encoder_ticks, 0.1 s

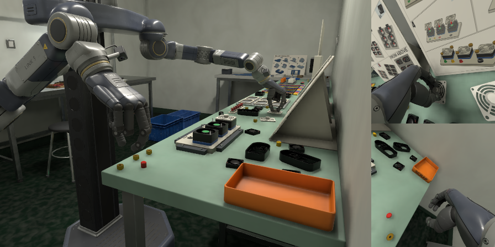R joints 84 61 -61 104 61 -86 4, 450 -414 100, 0 0 -100, 100 0 0, 23, tips 15 28 124, 24 66 126, 6 66 125, -10 40 66, -22 39 59. L joints 62 84 -95 76 56 -59 54, 596 432 28, 0 0 -100, -87 -50 0, 11, tips 15 -33 124, 23 -58 126, 6 -59 126, -10 -40 59, -21 -39 54. Torso joints 475. Base. Camera 775 -791 267, -45 85 -26, 88 47 0
3006,2738,1359,3235,2743,1074,2092,23,15,28,124,24,66,126,6,66,125,-10,40,66,-22,39,59,2751,3004,972,2911,2684,1373,2662,11,15,-33,124,23,-58,126,6,-59,126,-10,-40,59,-21,-39,54,475,0,0,2048

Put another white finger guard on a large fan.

3006,2738,1359,3235,2744,1074,2092,23,15,28,124,24,66,125,6,66,125,-10,40,66,-21,39,60,2752,3034,1003,2935,2709,1330,2659,0,16,-38,122,23,-55,125,6,-55,124,-10,-40,59,-21,-40,53,475,0,0,2048
